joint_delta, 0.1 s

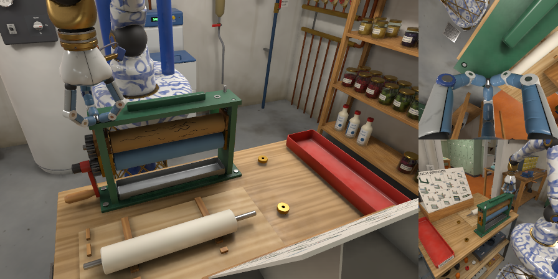R joints -16 17 -42 108 13 60 -40, 444 -136 237, 0 0 -100, 99 17 0, 10, tips 0 -13 132, 11 6 132, -11 6 132. Torso joints 584. Base. Camera 987 -124 519, -77 34 -54, 39 92 2

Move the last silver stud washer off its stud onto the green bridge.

R497493498493494512505490t500503498i496498497m505497497 B500500500
